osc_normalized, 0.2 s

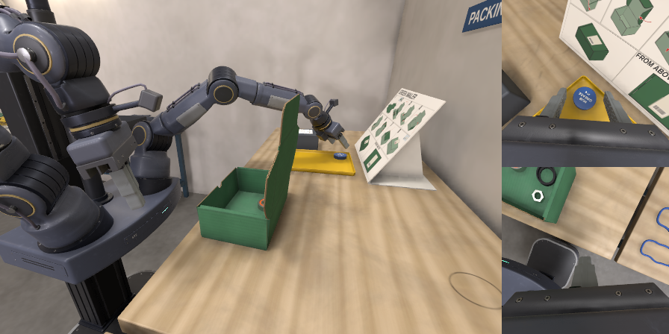R 378 -234 162, 19 10 -98, 48 -88 0, 0. L 722 485 71, 51 50 -70, 69 -72 0, 64. Base. Camera 664 -503 359, -28 88 -38, 95 30 -2

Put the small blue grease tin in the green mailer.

[0.001, 0.002, 0.000, 0.000, 0.000, 0.000, 1.00, 0.042, 0.039, -0.159, 0.000, 0.000, 0.000, -0.16, 0.000, 0.000, 0.000]
